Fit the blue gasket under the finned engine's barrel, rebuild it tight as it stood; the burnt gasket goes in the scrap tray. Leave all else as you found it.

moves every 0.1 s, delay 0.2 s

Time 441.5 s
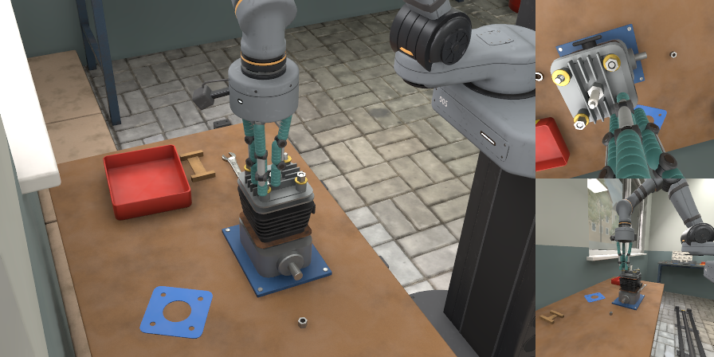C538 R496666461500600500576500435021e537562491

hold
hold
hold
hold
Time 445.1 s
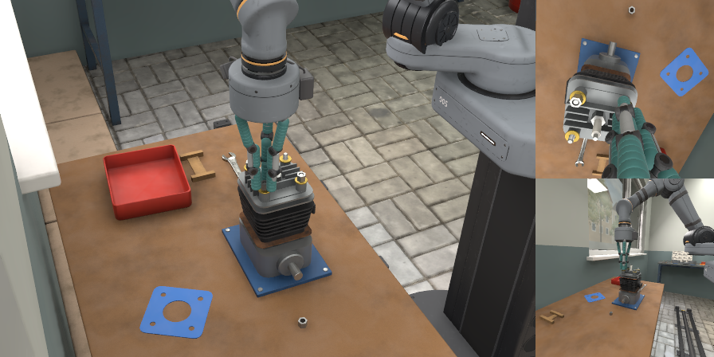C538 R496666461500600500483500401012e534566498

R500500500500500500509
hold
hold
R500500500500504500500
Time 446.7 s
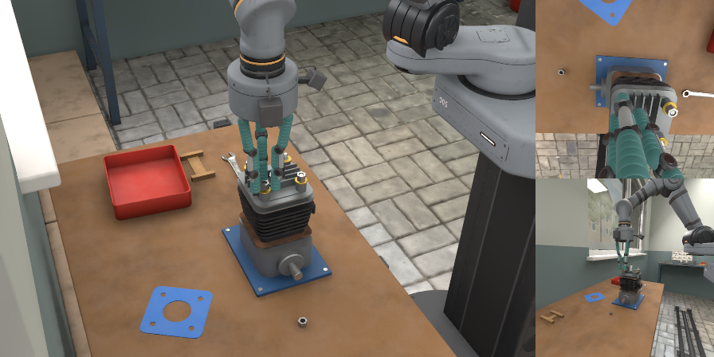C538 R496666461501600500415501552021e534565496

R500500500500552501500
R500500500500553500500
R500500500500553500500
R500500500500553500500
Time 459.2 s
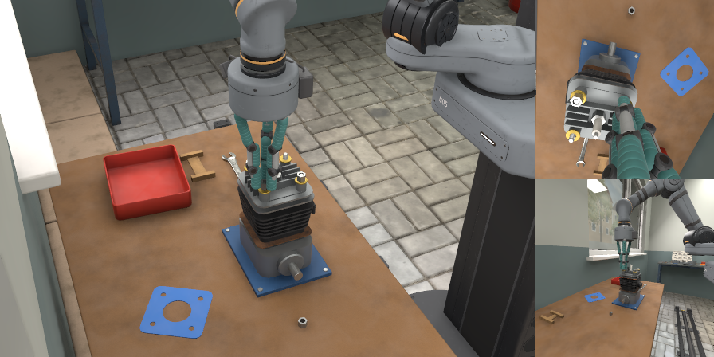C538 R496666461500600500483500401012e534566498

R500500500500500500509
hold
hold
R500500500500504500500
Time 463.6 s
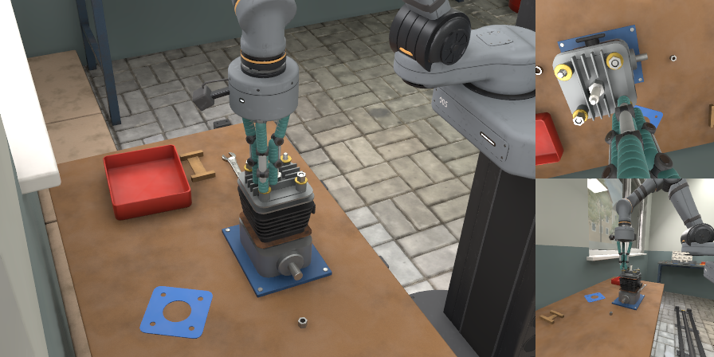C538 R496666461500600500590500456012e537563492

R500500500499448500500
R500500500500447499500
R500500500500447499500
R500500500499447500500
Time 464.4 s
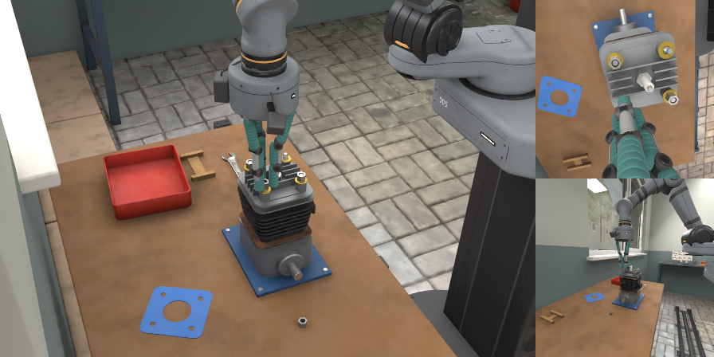C538 R496665461500600500532500595012e535564495

R500500500500447499500
R500500500500447500500
R500500500500447500500
R500500500500447500500
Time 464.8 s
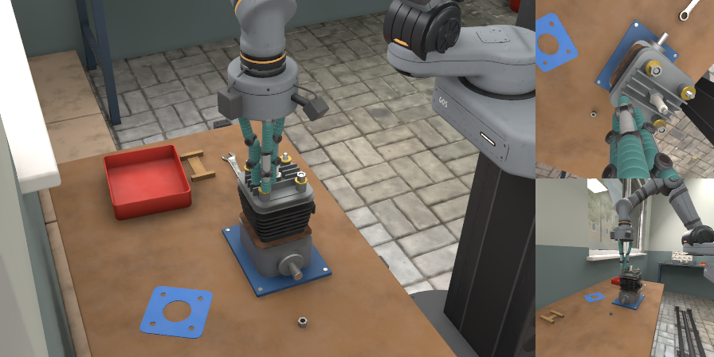C538 R496665461500600500463500593012e535565496

R500500500500448500500
R500500500500448499500
R500500500500447499500
R500500500500447500500
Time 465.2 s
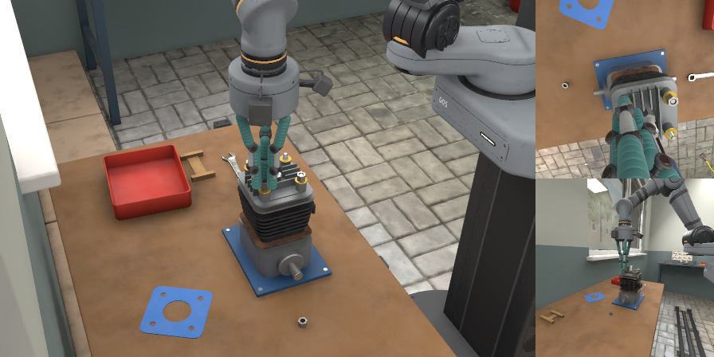C538 R496665461500600500408500538012e534565497

R500500500500447500500
R500500500500447500500
R500500500500448500500
R500500500500448500500
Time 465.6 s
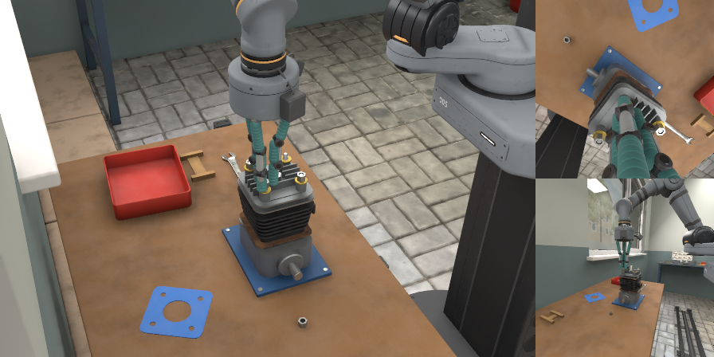C538 R496665461500600500409500459012e534566497

R500500500500447500500
R500500500500450500500
R500498500500470500500
R500496500500490500500
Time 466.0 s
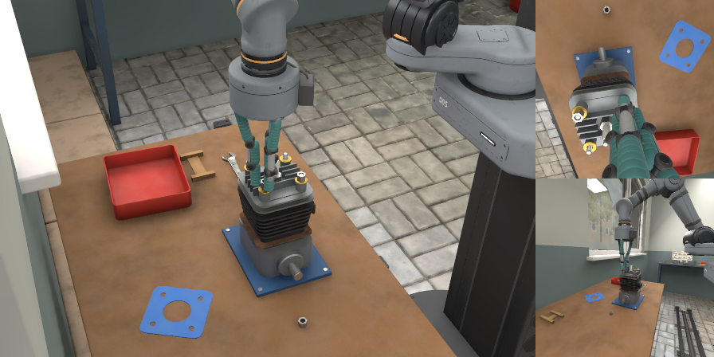C538 R496665461500600500465500406012e534566498

hold
hold
hold
R499491500
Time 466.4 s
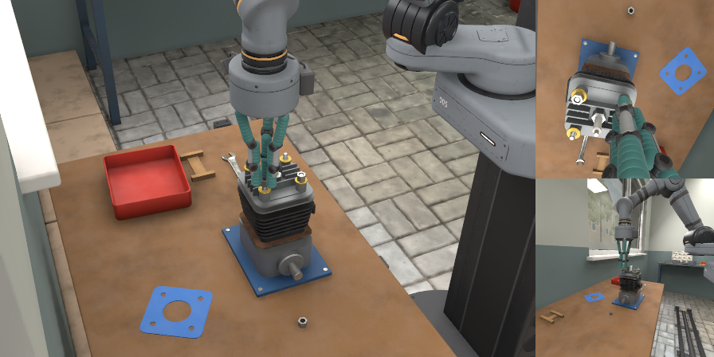C538 R496664461499600500482500402012e535566498

R500482499500501500500
R505479495500509500500
R512483488500519499500
R518496480501531499500
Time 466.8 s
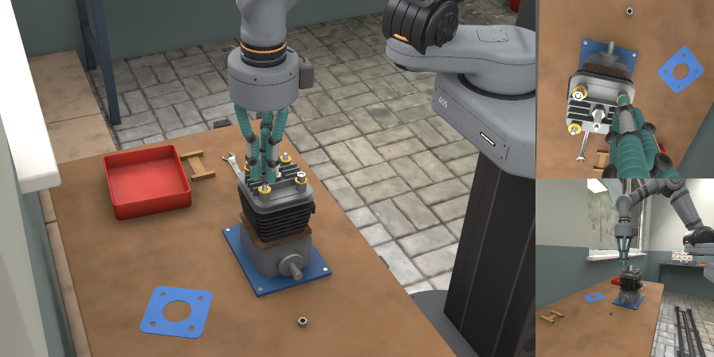C538 R496659460499600500480500402012e536564499

R523510474501541500500
R525517472500545500500e506503484
R524520474500546500500e504505484
R519526481499546500500
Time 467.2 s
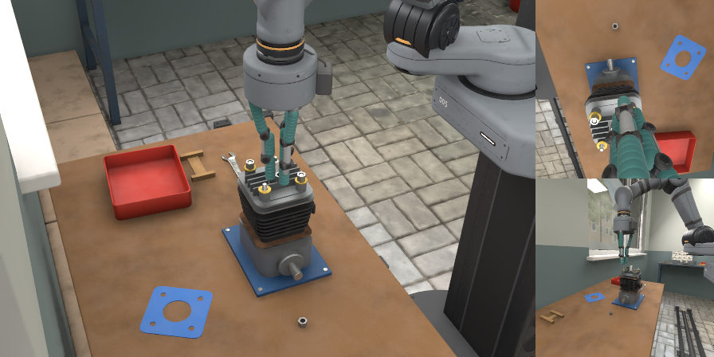C538 R504659451500600501434500425012e540564493

R514533485499546500500
R512537487499546500500
R511537487500546501500
R511537488500547501500
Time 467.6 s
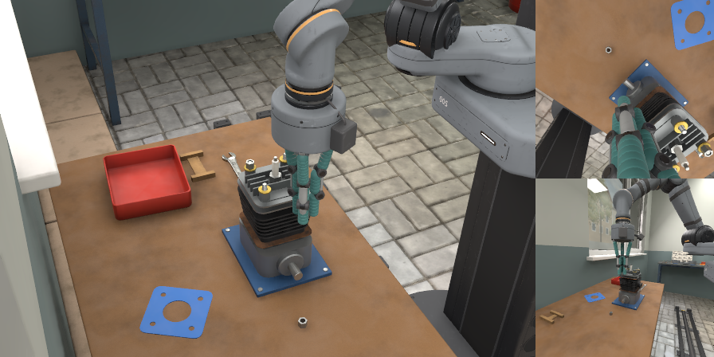C538 R512672443501600501401501485012e539568484

R511537488499547501500
R511537488499546501500
R511537488499546500500
R509538490499544500500
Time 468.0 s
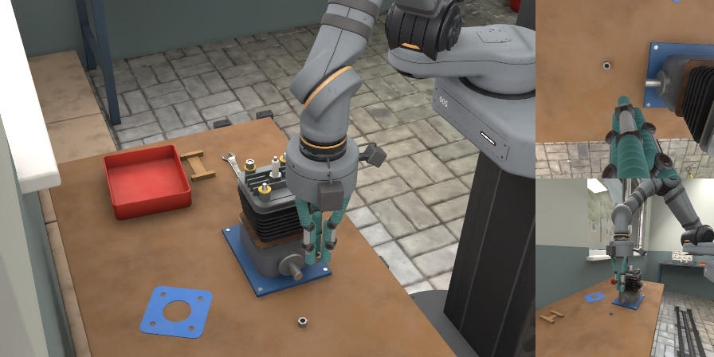C538 R517689438500600501415500553012e538575473

R507538493499540501500
R504532497499526501500
R501524499499510500500
R499516500
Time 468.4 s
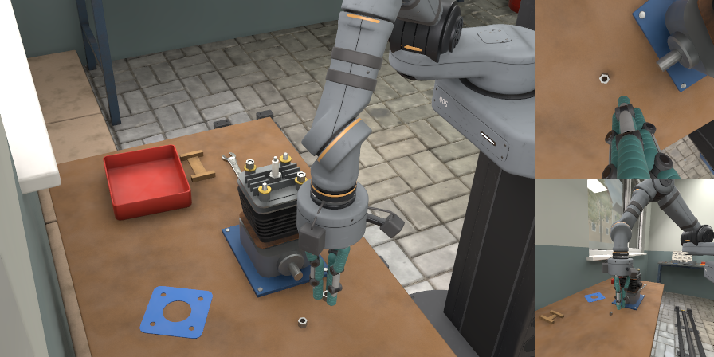C538 R521705434500600501461500592012e536584464

R499511500500501500500
R500506500
hold
hold
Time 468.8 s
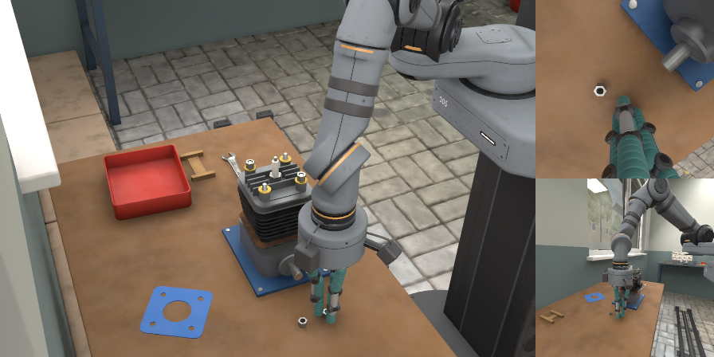C538 R521711434501600500466500594012e534588462

R500502500500499500514
hold
hold
hold
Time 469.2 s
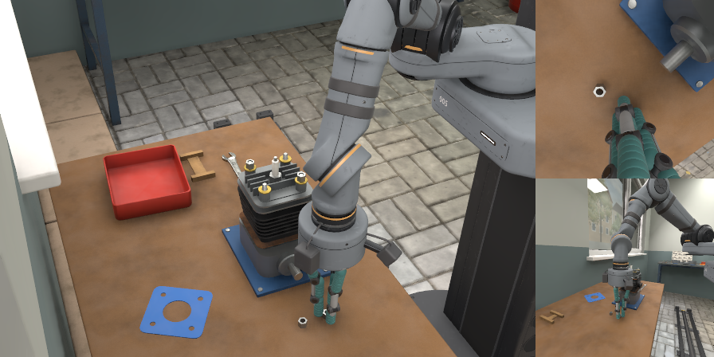C538 R521712434500600500466500594015e534588462

hold
hold
R500493500500501500500
R500482500
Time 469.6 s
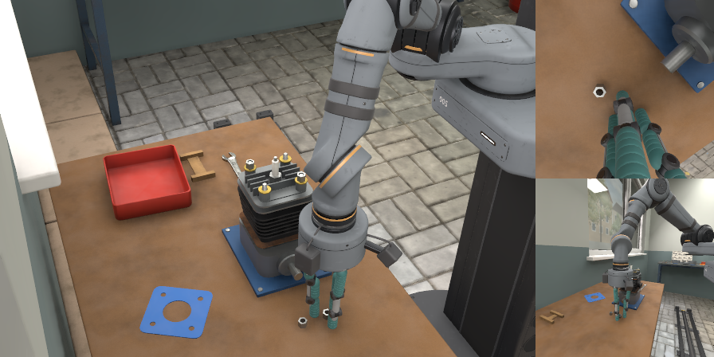C538 R521712434500600500465500594026e534588462

R498468502500508500500
R496456506500522500500
R492450511500532500500
R489450516501537500500
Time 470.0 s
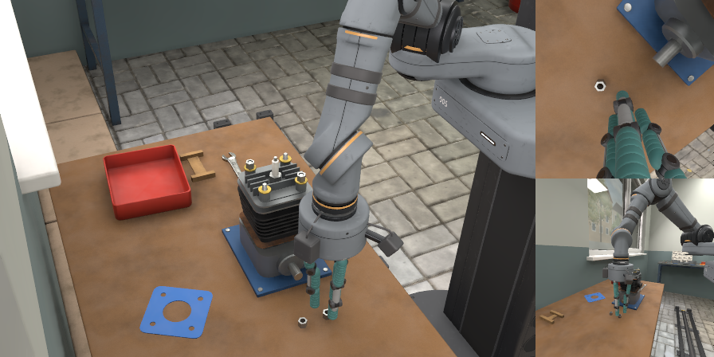C538 R521702434500600500475500597026e537579468

R487450517501539500500
R486450518501539500500
R486451519501540500500e507483531
R485452520501540500500
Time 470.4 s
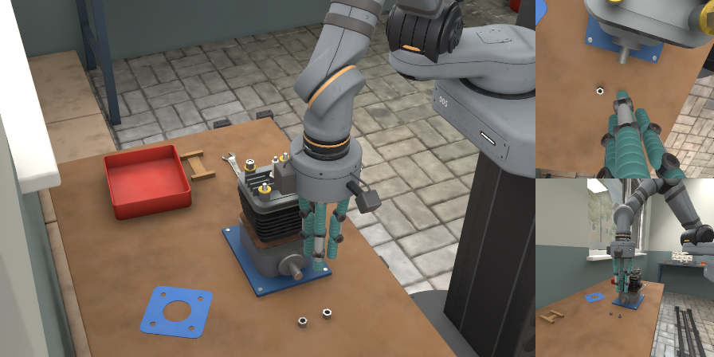C538 R516679441500600499530501595026e540567482

R481458526501540500500
R475468533501540499500
R470479540501540499500
R468487543501540500500
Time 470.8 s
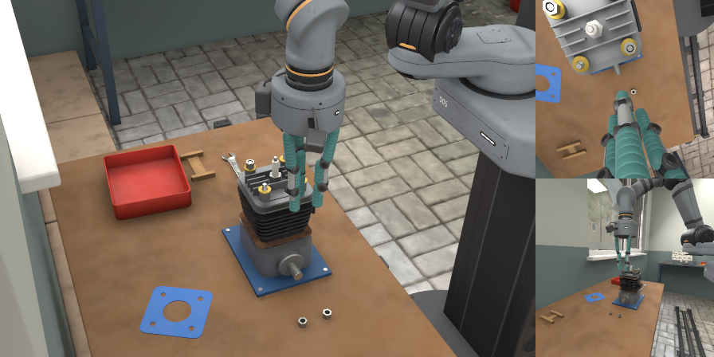C538 R508660451499600499578501562026e542561495

R468495544501539500500
R469503542501537500500
R476513532501528500500
R488523516501513501500
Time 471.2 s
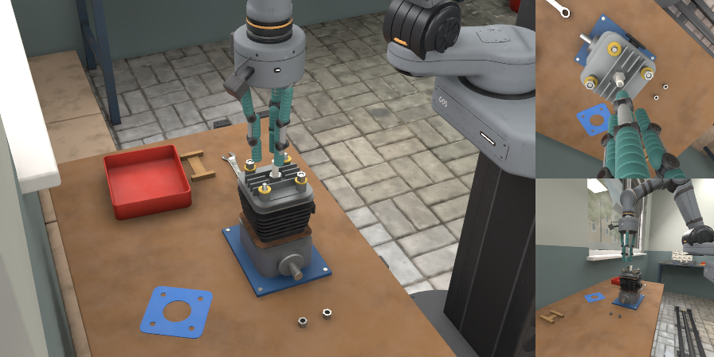C538 R494655469500600499600500507026e537561504

R497525503501503501500
R501520499
R501512499500500501474
R500505500
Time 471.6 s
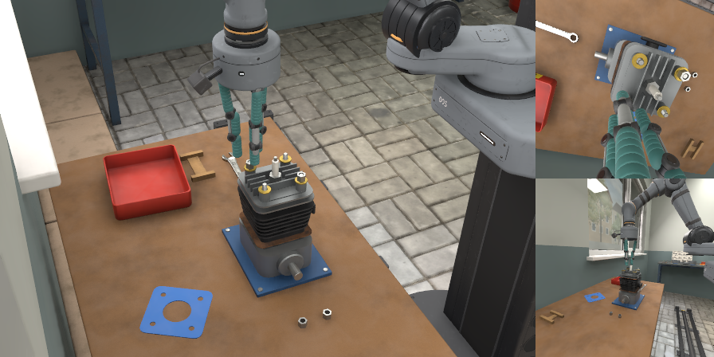C538 R489664475500600500599500488026e533563503

hold
R500500500
hold
hold
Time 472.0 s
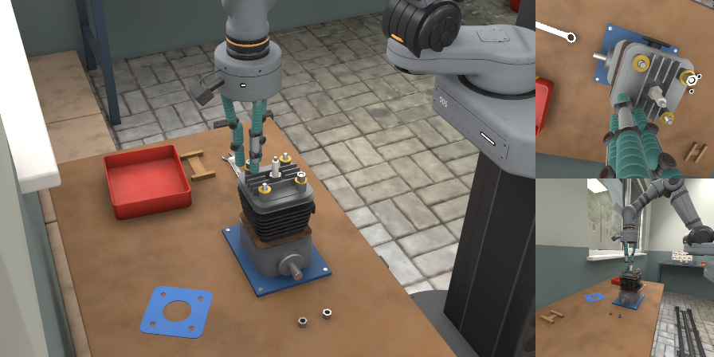C538 R489667476499600500599501488013e533563503

hold
hold
hold
hold
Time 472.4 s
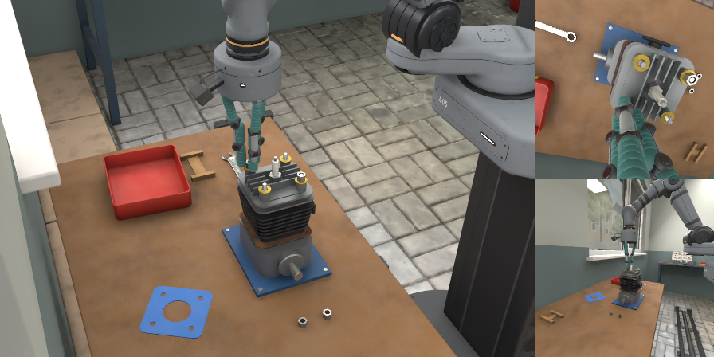C538 R489667476499600500599501488012e533563503

R500500500500478499500
R500499500500457499500
R500499500500450500500
R500499500499450500500
R500499500499450500500
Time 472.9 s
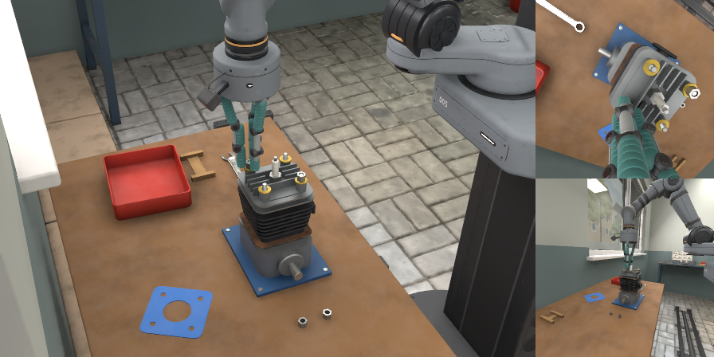C538 R489667475500600500593500538012e532564504

R500499500499450500500
R500499500500449500500
R500499500500449500500
R500499500500450500500
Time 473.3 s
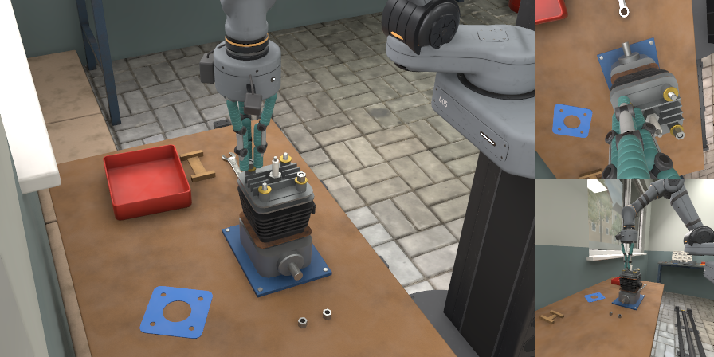C538 R489667475500600500549500587012e532564505

R500499500500450500500
R500499500500450499500
R500499500500450499500
R500499500500450500500e499504505
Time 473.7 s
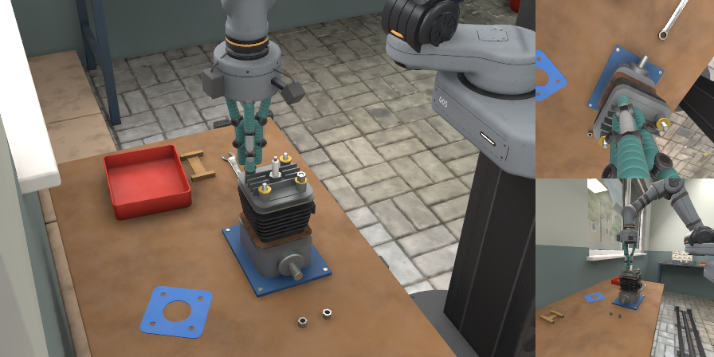C538 R489667475500600500475500597012e532565506

R500500500500450500500
R500500500499450500500
R500500500500450499500
R500500500500450500500
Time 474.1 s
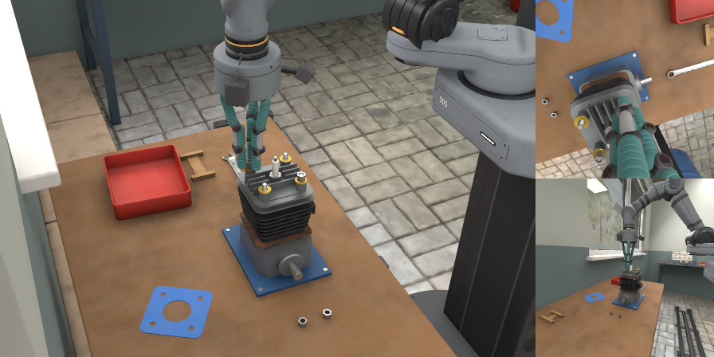C538 R489666475500600500415500553012e532566507

R500499500500450500500
R500499500500450500500
R500499500500450500500
R500500500500449500500
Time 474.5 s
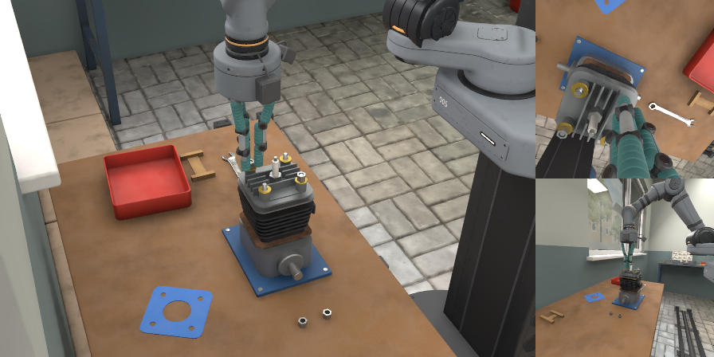C538 R489666475500600500402500479012e532566508

R500500500500449500500
R500500500500450500500
R500500500500454500500
R500500500500471500500
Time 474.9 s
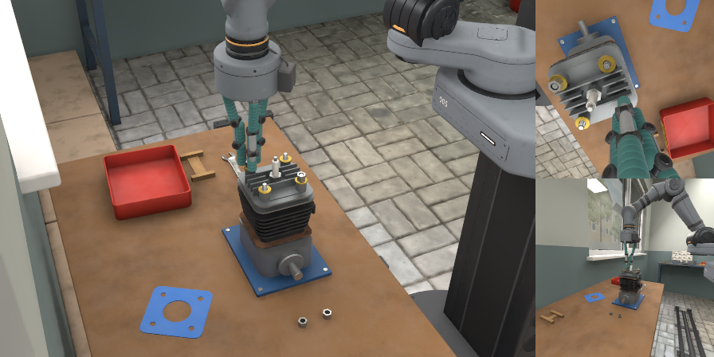C538 R489666475500600500444500417012e532567508

hold
hold
R500500500500500500500
hold
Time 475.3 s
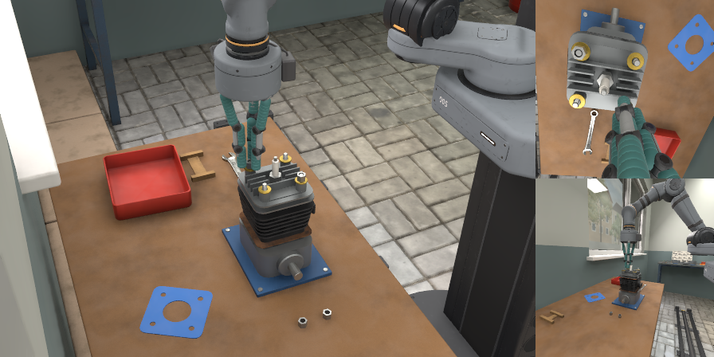C538 R489666475500600500476500403012e532567508

R500500500500500500510
R500500500500500500509
hold
hold
R500500500500504500500
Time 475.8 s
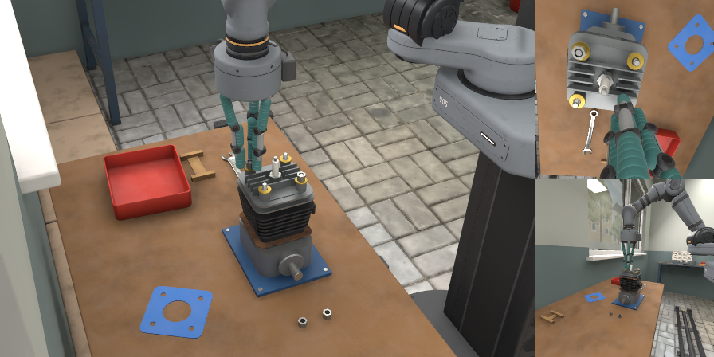C538 R489666475500600500476500403021e532567508

R500500500500522500500
R500500500500542500500
R500500500500551500500
R500500500500553500500
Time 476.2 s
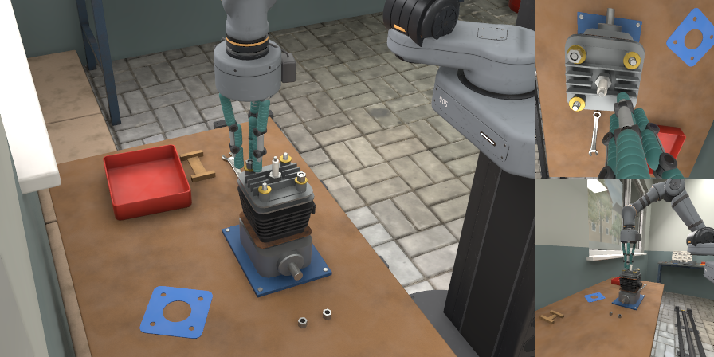C538 R489666476500600500455500411021e532566508

R500500500500553500500
R500500500500553500500e499501501
R500500500500553500500
R501500501500553500500
